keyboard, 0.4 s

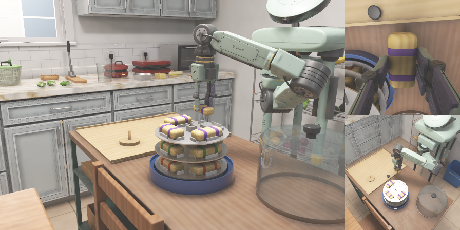R 113 248 1077, 0 100 1, 87 0 49, 39. Base. Camera 417, 0 26 97, 100 0 0

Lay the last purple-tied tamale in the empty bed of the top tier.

> d1 r27 s86 q2 x5
